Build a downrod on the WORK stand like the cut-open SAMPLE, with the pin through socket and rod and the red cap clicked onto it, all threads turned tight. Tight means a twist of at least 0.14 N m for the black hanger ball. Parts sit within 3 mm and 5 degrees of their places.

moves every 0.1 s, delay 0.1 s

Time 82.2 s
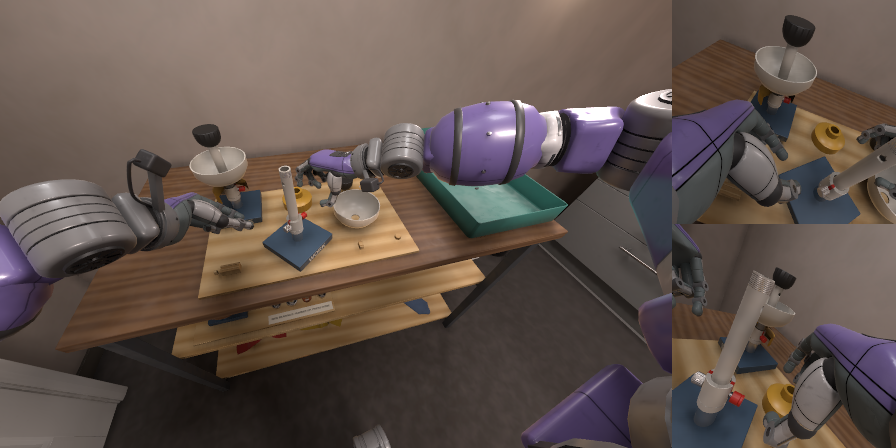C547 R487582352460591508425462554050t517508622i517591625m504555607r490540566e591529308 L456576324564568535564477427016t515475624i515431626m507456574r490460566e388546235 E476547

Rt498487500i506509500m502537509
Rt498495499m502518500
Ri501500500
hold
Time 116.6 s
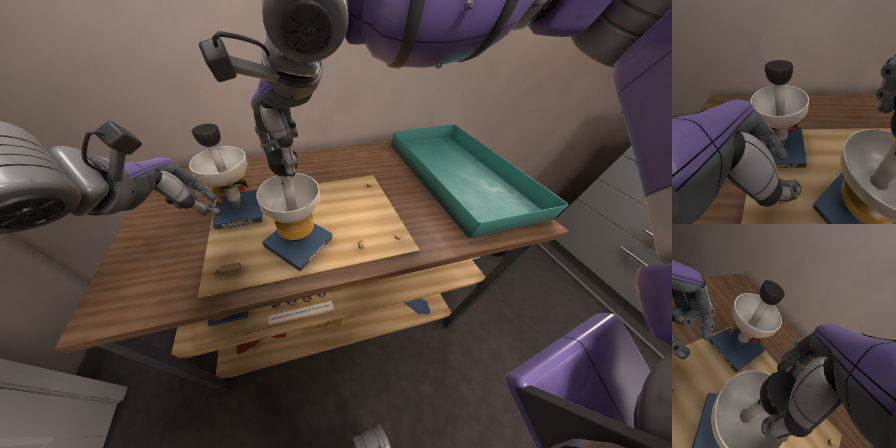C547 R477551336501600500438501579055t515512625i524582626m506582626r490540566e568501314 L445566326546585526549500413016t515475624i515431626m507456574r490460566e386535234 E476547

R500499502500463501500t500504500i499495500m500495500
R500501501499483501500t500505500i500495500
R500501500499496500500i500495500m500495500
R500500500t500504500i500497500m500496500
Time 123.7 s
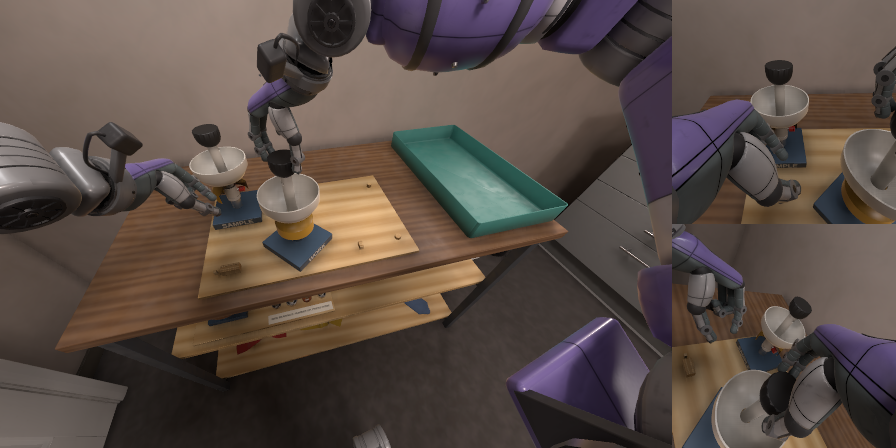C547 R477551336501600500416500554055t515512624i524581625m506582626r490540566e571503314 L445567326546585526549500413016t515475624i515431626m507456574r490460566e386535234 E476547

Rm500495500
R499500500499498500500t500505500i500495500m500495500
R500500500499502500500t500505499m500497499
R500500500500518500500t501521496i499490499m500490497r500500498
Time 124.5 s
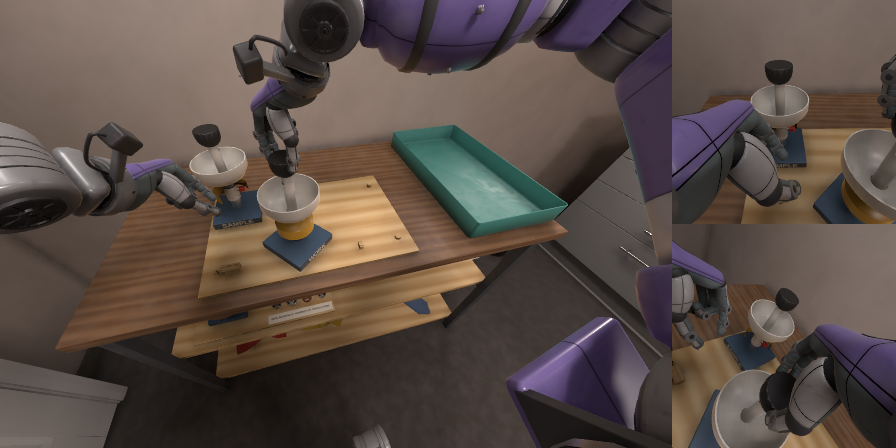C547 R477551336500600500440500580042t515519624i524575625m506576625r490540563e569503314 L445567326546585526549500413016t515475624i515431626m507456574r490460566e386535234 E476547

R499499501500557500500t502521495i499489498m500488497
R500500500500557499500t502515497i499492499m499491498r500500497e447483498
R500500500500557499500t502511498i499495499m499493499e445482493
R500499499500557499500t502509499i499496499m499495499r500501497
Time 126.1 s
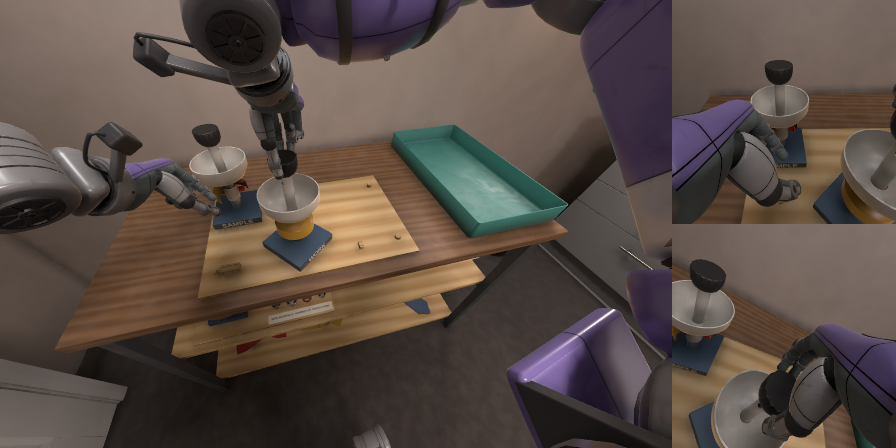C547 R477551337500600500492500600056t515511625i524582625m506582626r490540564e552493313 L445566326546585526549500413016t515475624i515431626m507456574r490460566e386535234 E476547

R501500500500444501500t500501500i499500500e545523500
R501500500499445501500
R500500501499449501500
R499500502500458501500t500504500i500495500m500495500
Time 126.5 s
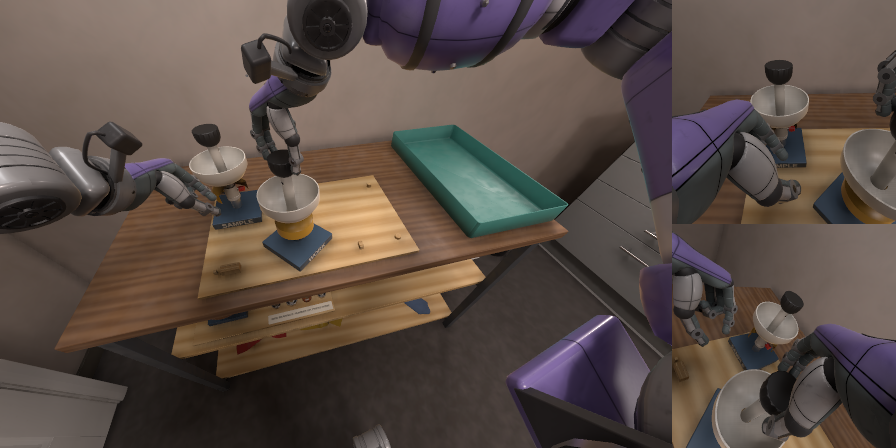C547 R477551336501600500422500563055t515512625i523582625m506582626r490540566e570502314 L445566326546585526549500413016t515475624i515431626m507456574r490460566e386535234 E476547

R500500501500478501500t500505500
R500500500500493500500i500495500m500495500
R500500499499499500500t500504500i500496500m500496500
R500500500499507500500t501512498i500494499m500494498
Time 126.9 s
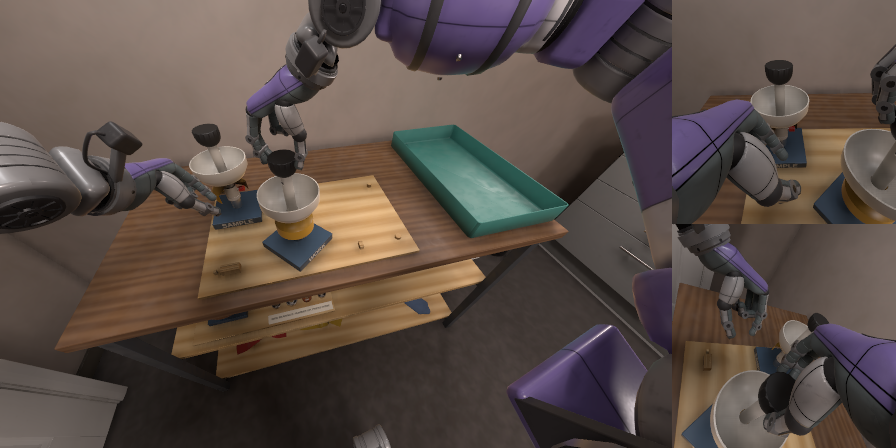C547 R477551336500600500407500538047t515515625i523577625m506577626r490540566e573507314 L445566326546585526549500413016t515475624i515431626m507456574r490460566e386535234 E476547

R500501501500526500500t502528493i499487498m500487496r500500497
R500501500500542499500t504540487i498481496m500482494
R499500499500552500500t503534490i498484497m500484495r500500497e476482501
R499500500500555500500t503530492m500484496r500500497
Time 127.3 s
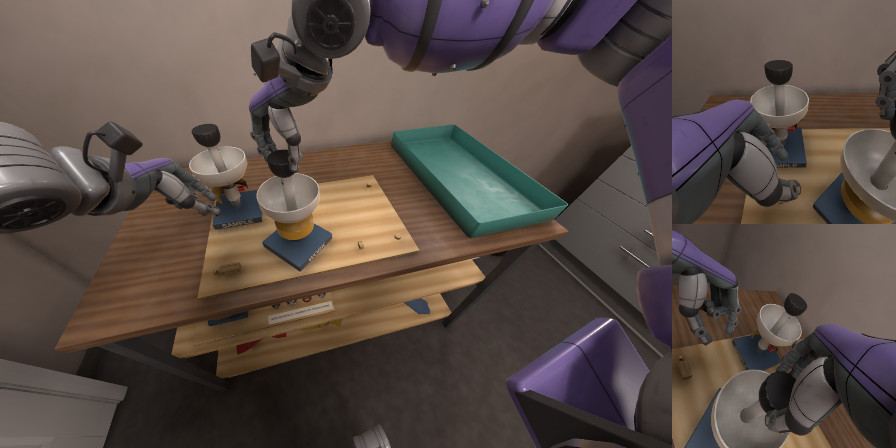C547 R477551337500600499431501572042t515519624i524576625m506576625r490540563e571503314 L445566326546585526549500413016t515475624i515431626m507456574r490460566e386535234 E476547

R500500500500558500500t502523495i499487498m500487497
R500500500500556499500t502517497i499491499m500490498r500500497
R500500500500558499500t502512498i499493499m500492499r500500497e445483497
R500500500500557499500t502509498i499495499m499494499e444485493
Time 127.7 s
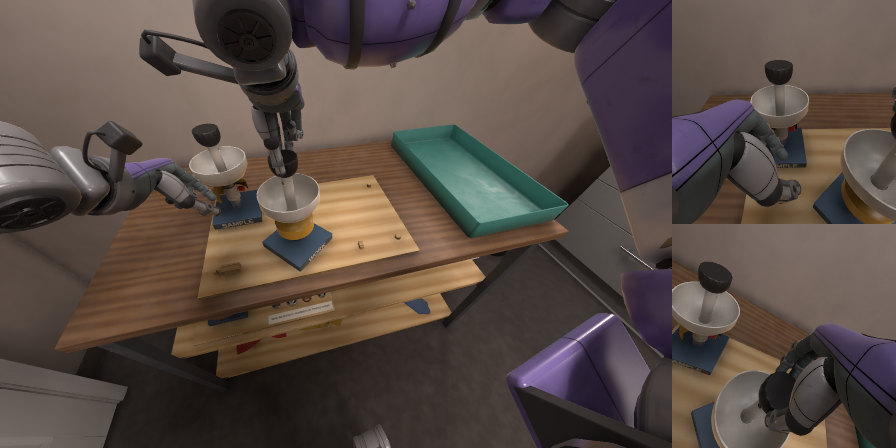C547 R477551337499600499507501600043t514518625i524576625m507576625r490540560e554496315 L445566326546585526549500413016t515475624i515431626m507456574r490460566e386535234 E476547

R500500499500557499500t502507499i499496499m500495499r500501498
R500500499500554499500t501506499i499497499m500496499e453496491
R499500499500534499500t501509499i499496500r500502500
Rt501514498i499494499m500494498
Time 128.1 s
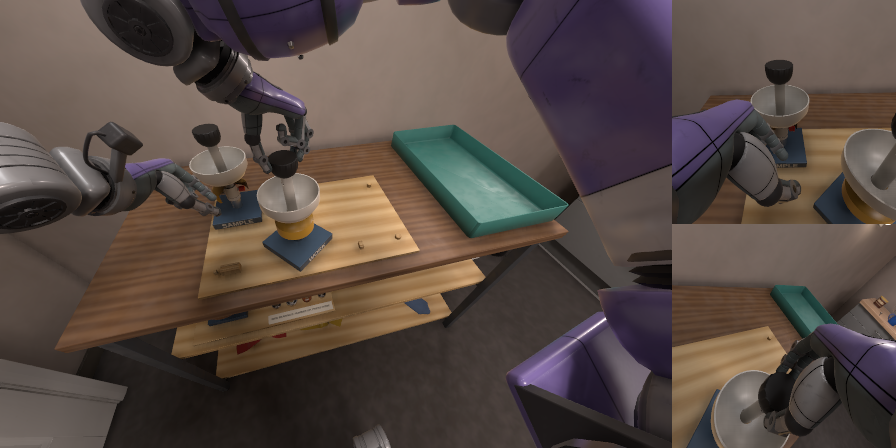C547 R477551337500600500575500566045t515516624i524576625m506576625r490541557e533492312 L445566326546585526549500413016t515475624i515431626m507456574r490460566e386535234 E476547

Rt502519497i499491499m500491498r499501499
hold
Rt501514498i499494499m500493499
R500500500499501500500t500504500i500498500m500498500r501500501
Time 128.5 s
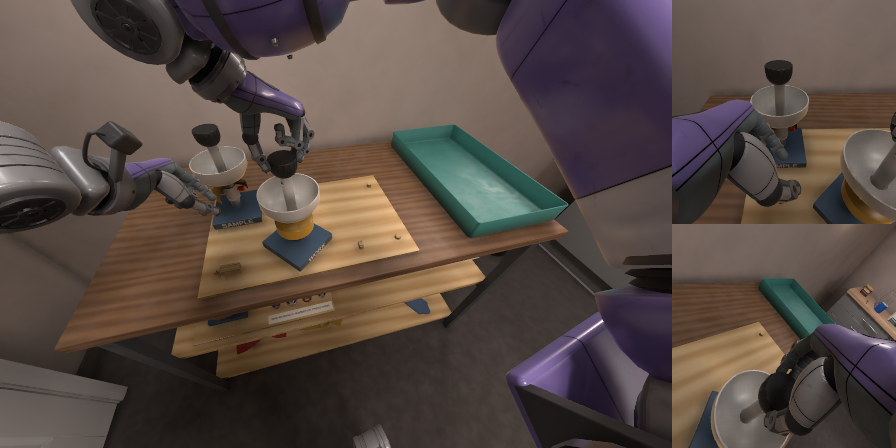C547 R477551337500600500578500563043t515517624i524575625m506576625r489542557e530492311 L445566326546585526549500413016t515475624i515431626m507456574r490460566e386535234 E476547

R501501500t500499500i500501500m500501500
Rt500498500i500501500
R500501500500496501500t500498500i500502500m500502500
R500501500500477501500t500498500i500503500m500503500
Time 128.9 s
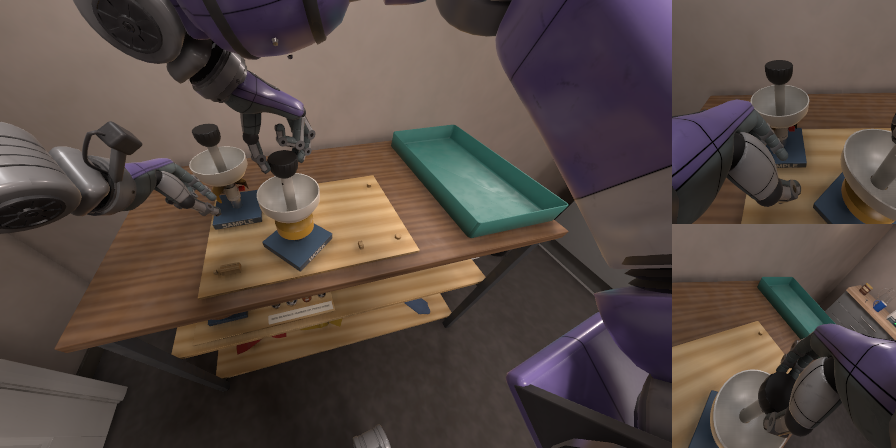C547 R477551337500600500578500563047t515515625i524577625m506577626r491542558e530493311 L445566326546585526549500413016t515475624i515431626m507456574r490460566e386535234 E476547

R500500500500456500500t500496500i500504500m500504500e535494503
R501499500500446500500
R500499500500443500500t500498500i500502500m500502500r500499503
R500500500500443501500r500499505e554512504
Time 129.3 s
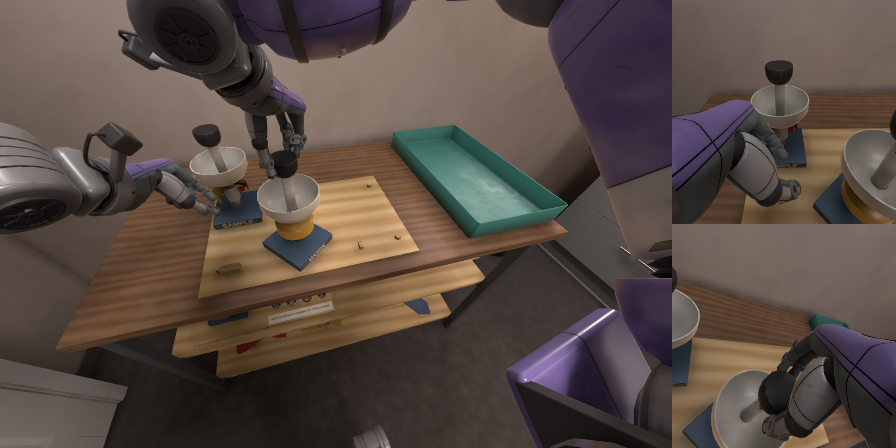C547 R477552337500600499526500597055t515511625i524581625m507581626r491542558e542492313 L445567326546585526549500413016t515475624i515431626m507456574r490460566e386535234 E476547

R500500500500443501500i500501500r499499505
R501500500500443501500r499499505
R501500500500444500500e541523500
R500500501499447500500t500501500
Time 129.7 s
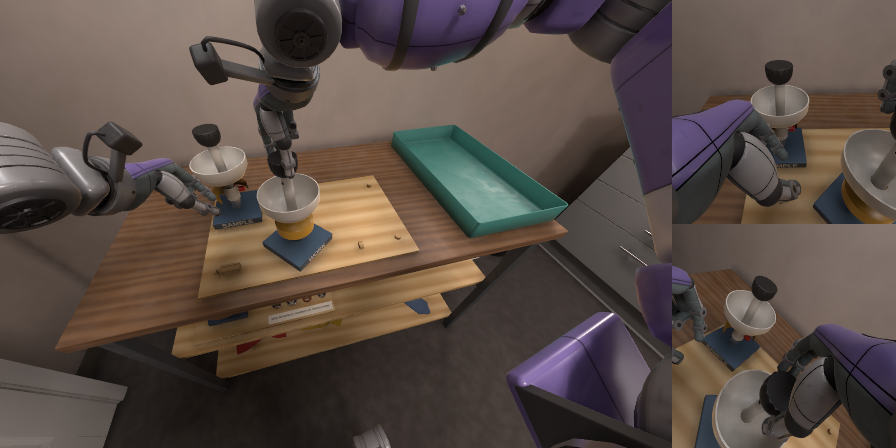C547 R477551336500600500445500584055t515511625i524582625m507581626r490541564e564498314 L445566326546585526549500413016t515475624i515431626m507456574r490460566e386535234 E476547

R499500501499451501500i500499500m500498500r500500501
R500500501500465502500t500505500i500495500m500495500
R500500501500486501500m500495500
Rt500505500i500495500m500495500
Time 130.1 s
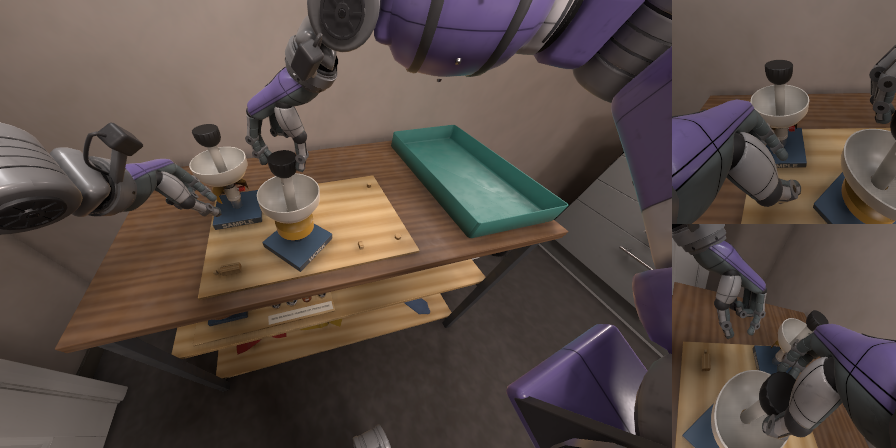C547 R477551336500600500408500539050t515513625i524579625m507578626r490540566e573507314 L445567326546585526549500413016t515475624i515431626m507456574r490460566e386535234 E476547

R500500500499500500500t500501500i500499500m500499500
R500500500499514500500t501517497i499492499m500491498r500500499e499490497
R501501500500533500500t503533491i498485497m499484495r500500497e493485497
R500500499500547499500t504538488i498481496m499481494e484487501
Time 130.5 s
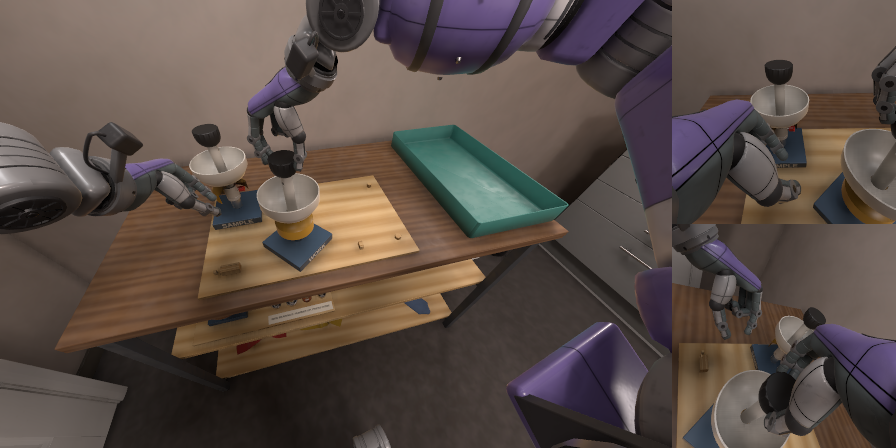C547 R477551336500600499414500551044t515517624i524576625m507576626r490541565e573506314 L445567326546585526549500413016t515475624i515431626m507456574r490460566e386535234 E476547

R499500500500554500500t503531491i498484496m499484494r500500497
R499500501500557500500t502527493i499485497m500485495r500500497
R500500500500557499500t502520496i499489498m500488497e452478500
R500500500500557499500t501514498i499492499m500491498r500501497
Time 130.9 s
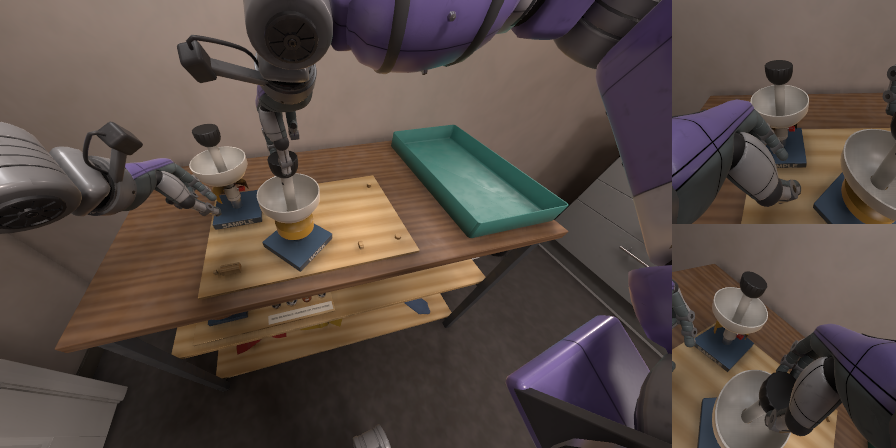C547 R477551337499600499474501597042t515518624i524575625m506576625r490541561e562500315 L445566326546585526549500413016t515475624i515431626m507456574r490460566e386535234 E476547

R500500500500557499500t501510499i499494500m500493499r500501497e446484495
R500500500500557499500t501508499i499496500m500494499e446487492
R500500499500557498500t501507499m500496499r500501498
R500500499500547499500t501504500i500498500m500498500r500500499e459497492
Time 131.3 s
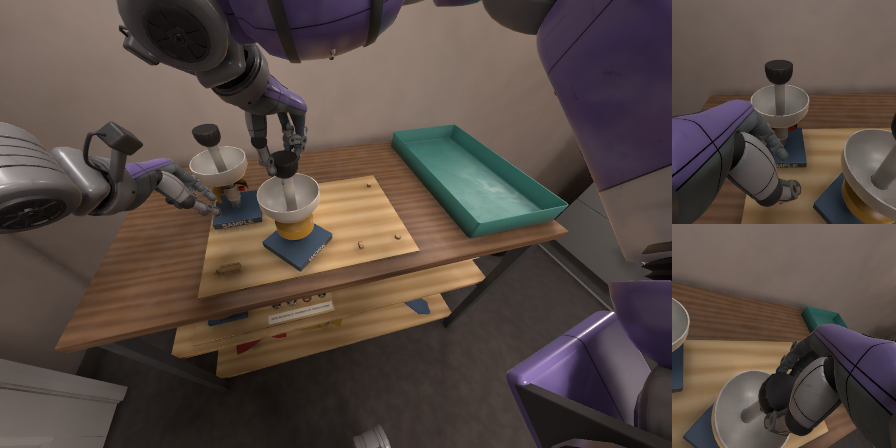C547 R477551337499600500554501584044t515516625i524575626m506575625r490542558e541493313 L445566326546585526549500413016t515475624i515431626m507456574r490460566e386535234 E476547

R499500499500525499500t500501500i500499500m500499500r500500501
R500500500t500499500i500501500m500501500
Ri500502500m500502500
R501501500499489500500t500499500i500503500m500502500
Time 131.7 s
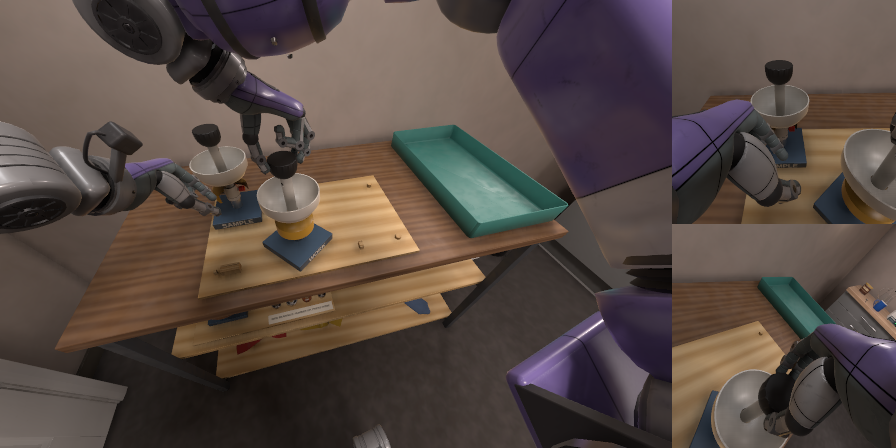C547 R477551337500600500578500562047t514514625i524576626m506577626r490542559e530492311 L445566326546585526549500413016t515475624i515431626m507456574r490460566e386535234 E476547

R500501500499467500500t500498500i500503500m500503500
R500500500500451501500t500495500i500505500m500504500r500499503
R500499500500444501500t501497500r500499505
R500499500500442501500r500499505e553505503
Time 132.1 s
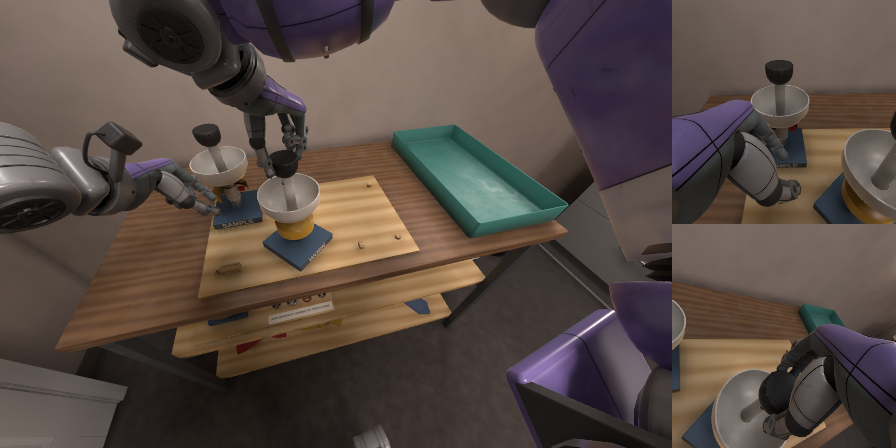C547 R477552337500600499537501593054t514512625i524580626m506580626r490541560e539492312 L445566326546585526549500413016t515475624i515431626m507456574r490460566e386535234 E476547

R500500500500443501500r500499504
R500500499500444501500t500501500
R501500500500444501500r500500502
R501500500500445501500e537523500
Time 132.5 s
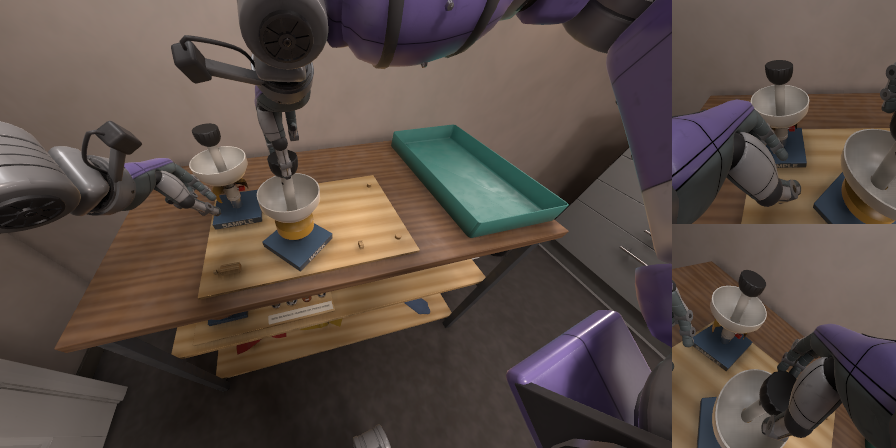C547 R477551336500600499457501590055t515511625i524582626m506581626r490540565e561496314 L445566326546585526549500413016t515475624i515431626m507456574r490460566e386535234 E476547

R500500501500447501500
R499500501500455501500t500503500i500497500m500496500
R500500501499473501500t500505500i500495500m500494500
R500500501
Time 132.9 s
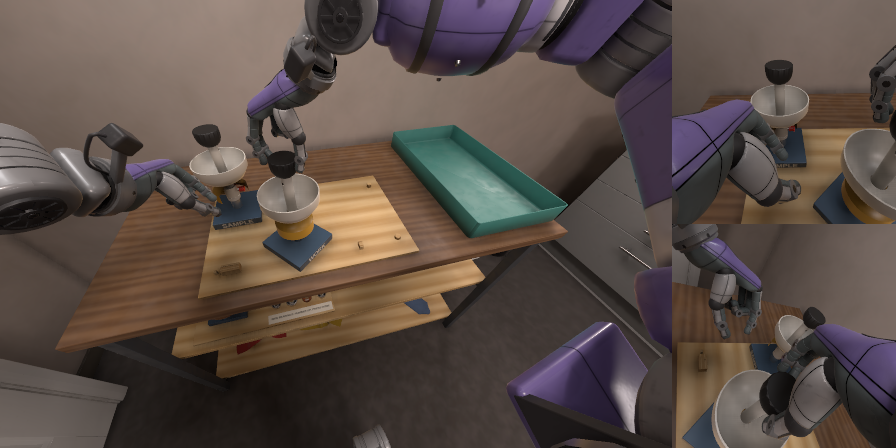C547 R477552336500600500409500541052t515513625i524581626m506580626r490540566e573506314 L445567326546585526549500413016t515475624i515431626m507456574r490460566e386535234 E476547

Rt500504500i500495500
R500500500500504500500t500509498i499496499m500495498
R500500500500522500500t502525495i499489498m500488496r500500497
R500501500500540499500t503536489i498483496m500482494
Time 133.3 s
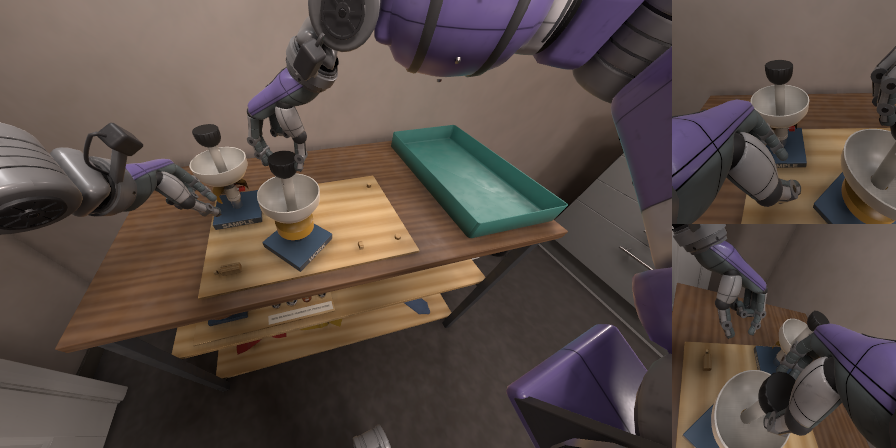C547 R477552337500600499410500543044t515517624i524576625m506576625r490540566e573507314 L445567326546585526549500413016t515475624i515431626m507456574r490460566e386535234 E476547

R500500499500550499500t503531492i498485497m500484495e478484501
R499500500500555500500t503528493i498485497m500484496r500500497
R499500500500558500500t502522495i499488498m500487497
R500500500500558499500t502516497i499492499m500490498r500500497
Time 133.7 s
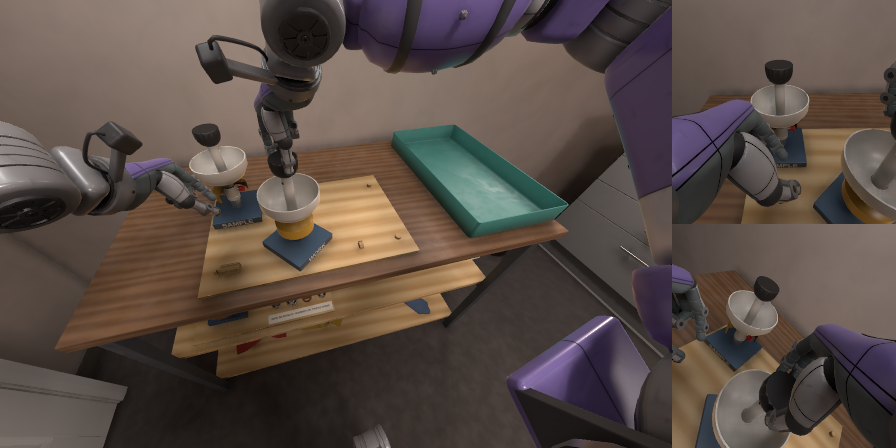C547 R477551337499600499462501592042t515518624i524575625m506576625r490540562e565501314 L445566326546585526549500413016t515475624i515431626m507456574r490460566e386535234 E476547

R500500500500558499500t501512498i499494499m500492498r500501497e446482497
R500500500500557499500t501508499i499496500m500494499e446483493
R500500499500558499500t501506499i499497499m500495499r500501497
R500500499500556499500t501505499m500496499r500501498e451496492
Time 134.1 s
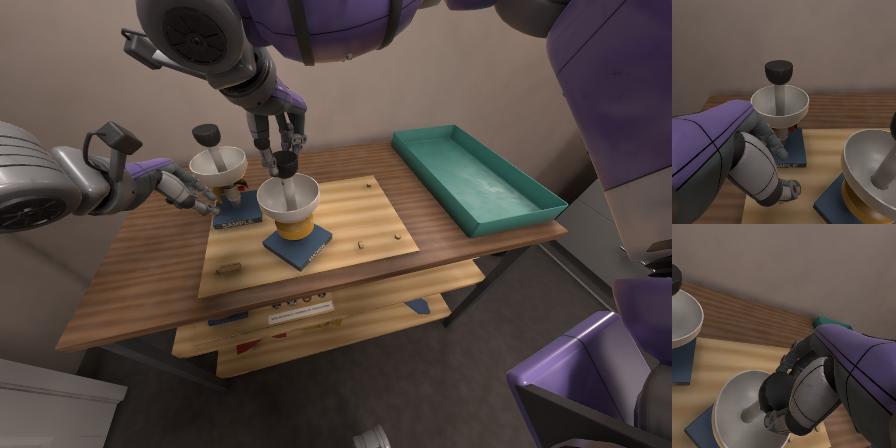C547 R477552337499600500543501590044t515517625i524575626m506576626r490541559e544493314 L445566326546585526549500413016t515475624i515431626m507456574r490460566e386535234 E476547

R500500499500538499500t501505499i499498499r500501500
Rt501508499i500497500m500495499
R500499500499503500500t501514498i499495499m500492498
R500499500t502521496i499491499m500489497
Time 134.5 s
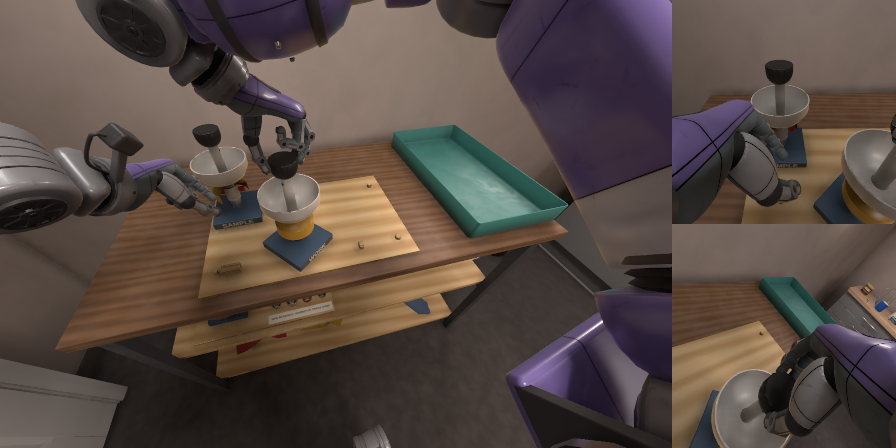C547 R477552337500600500578500563044t515516624i524575625m506576625r490542558e531493311 L445567326546585526549500413016t515475624i515431626m507456574r490460566e386535234 E476547

Rt502522496i499490499r500500499
Rt502518497i499492499m500491498
Rt500507499i499497499m500496499
R500500499501500499500t500499500i500500499m500501500r500500501
Rt500498500i500501500m500501500r500500501
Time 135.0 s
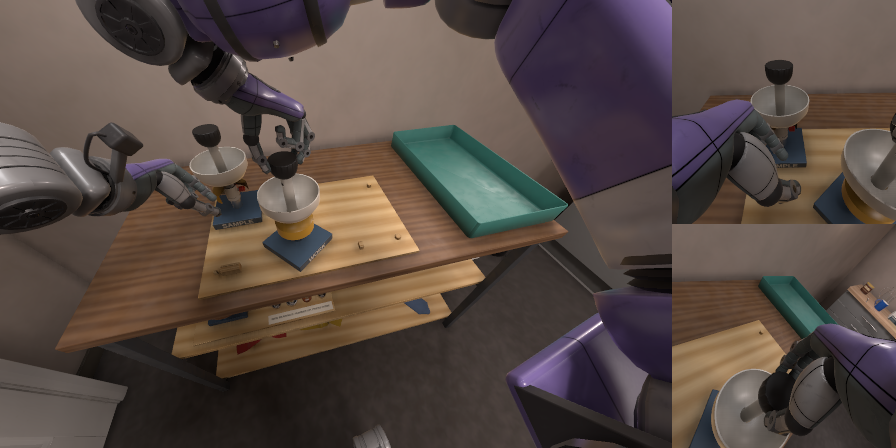C547 R477552337500600499578501563043t515517624i524575625m506576625r490542557e530493311 L445567326546585526549500413016t515475624i515431626m507456574r490460566e386535234 E476547

R499500500500498500500t500498500i500502500m500502500
R500500501500481500500t500498500i500503500m500502500e513495500
R500500501500459500500t500496500i500504500m500504500
R501500499500446500500
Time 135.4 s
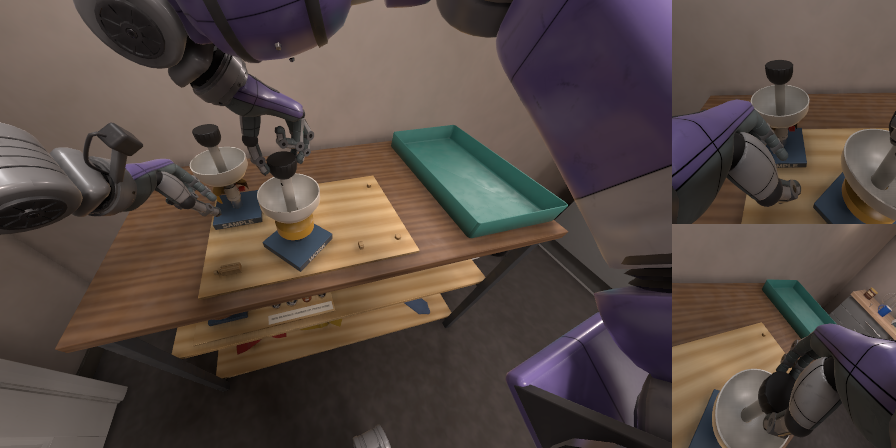C547 R477552337500600500571500570048t515514624i524577625m506578625r490542558e532492311 L445567326546585526549500413016t515475624i515431626m507456574r490460566e386535234 E476547

R501500499499443500500t500498500m500503500r500499502e552501504
R500500500499444500500i500502500r500499504
R500500500500443500500r500499505
R500500500500444501500r500499505
